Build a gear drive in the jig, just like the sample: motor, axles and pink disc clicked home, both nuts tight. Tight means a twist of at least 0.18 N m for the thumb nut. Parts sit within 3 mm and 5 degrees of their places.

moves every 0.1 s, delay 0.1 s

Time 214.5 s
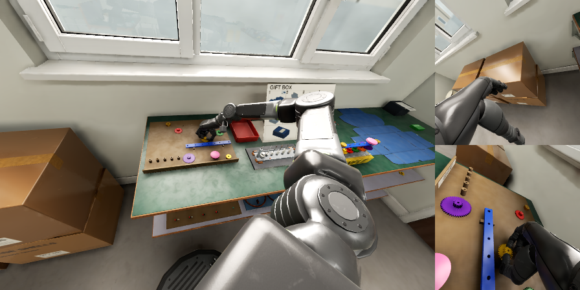C547 R501638387493600498404494526005t517531606i519558608m506543574r490540566l479539560e580554340 L391577255500600500571500429096t515512623i521394624m504394625r487393622l472396602e388543161 E454541

Rt501508497i501496497m500500497r500500497
Rm500500497l501500497
Rt501507497i501493497m500500497r500500497
Rm500500497r500500497l501501497
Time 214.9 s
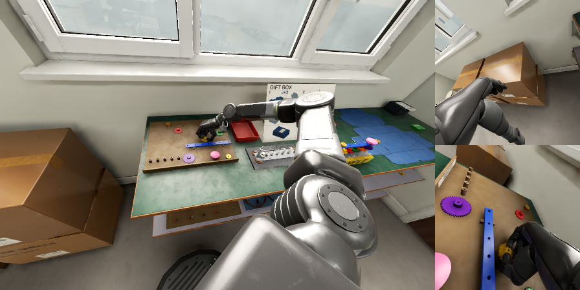C547 R501638387493600498404494526002t518534606i519558607m507543571r490540563l479539557e580554340 L391577254500600500571500429096t515512623i521394624m504394625r487393622l472396602e388543161 E454541

R500496499t501507497m500500497r500500497
R500491499m500500497r500500497l500500498
R503485499m500500497r500500497l500500498
R514477496500501500500
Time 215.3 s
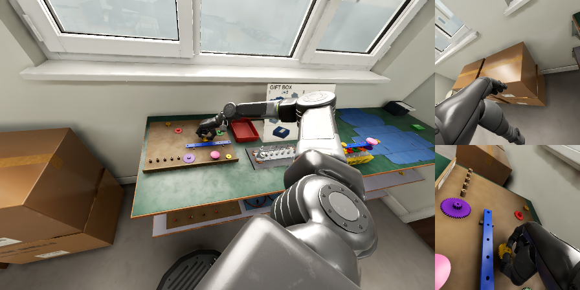C547 R501636386493600498404494526002t518534606i519558607m507544567r490540560l479540554e580554340 L391577254500600500571500429096t515512623i521394624m504394625r487393622l472396602e388543161 E454541

R527471492500503500500m500500497r500501498l500501498
R539473487500504500500
R547479485500505500500
R551483484499506500500m500501499r499501499l500501499
